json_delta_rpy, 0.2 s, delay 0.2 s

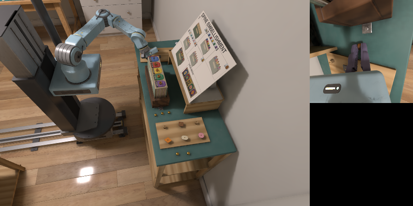R 548 45 832, 41 -47 -78, -91 -18 -37, 8. Base. Camera 459 -832 1670, 8 55 -83, 99 -9 4

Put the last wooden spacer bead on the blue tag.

{"arm": {"position": {"x": -6.9, "y": 2.7, "z": -1.3}, "rotation": {"roll": 5.7, "pitch": -4.5, "yaw": 0.8}, "grip": 0.07}}
